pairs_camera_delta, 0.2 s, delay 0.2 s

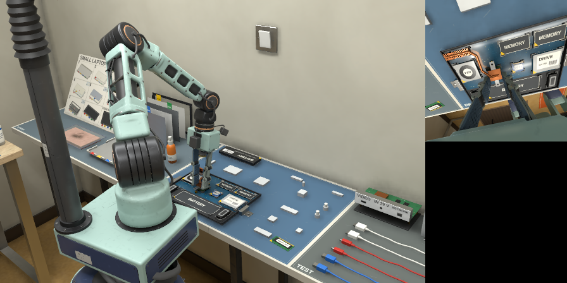R -41 133 1576, -7 95 31, 75 26 -61, 31. Base. Camera 1655, -6 -89 -45

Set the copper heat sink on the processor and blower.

position x=+1 y=+9 z=+4 rotation rx=+0.1 ry=-0.2 rz=-0.1 grip=-8 | base forward=+0 left=+0 turn_left=+0.0
